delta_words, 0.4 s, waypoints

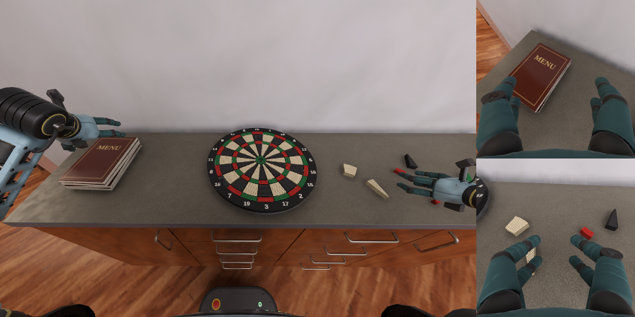R 583 440 312, -9 60 79, 99 1 10, 43, tips 19 -30 131, 19 30 131, -19 30 131, -19 -30 131. L -434 305 378, -35 71 61, 87 0 50, 112, tips 19 66 131, 19 -66 131, -19 -66 131, -19 66 131. Base. Head 0 47. Camera 523, 0 73 68, 100 0 0

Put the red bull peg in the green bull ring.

R right 99 down 24 near 29 tipaway 2 cw 5 open 1t500500500i500500500m500500500r500500500 L right 0 B500501500 E497500
